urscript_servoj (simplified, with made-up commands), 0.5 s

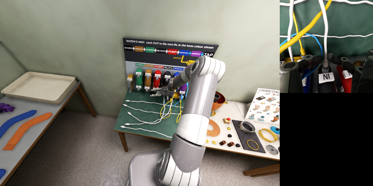R joints 33 52 16 97 -7 17 -97, 689 -182 872, 35 6 -93, 30 94 18, 26, tips 0 -26 157, 30 125 157, 0 23 159, -30 125 157. Torso joints 844. Base. Head -8 48. Camera 18 146 1712, 66 -9 -74, -14 -99 0
servoj([0.5697, 0.9157, 0.2773, 1.6864, -0.1258, 0.2979, -1.6931])
rq_move(212)
set_thumb([0.000, -0.026, 0.157])
set_index([0.030, 0.125, 0.157])
set_middle([0.000, 0.023, 0.159])
set_ring([-0.030, 0.125, 0.157])
set_torso([0.844])
set_base([0.000, 0.000, 0.0000])
set_head([-0.1409, 0.8383])

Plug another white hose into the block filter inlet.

servoj([0.5695, 0.9138, 0.2749, 1.6991, -0.1169, 0.2838, -1.6811])
rq_move(220)
set_thumb([0.000, -0.023, 0.158])
set_middle([0.000, 0.021, 0.160])
set_ring([-0.030, 0.124, 0.156])
set_base([0.000, 0.000, 0.0001])
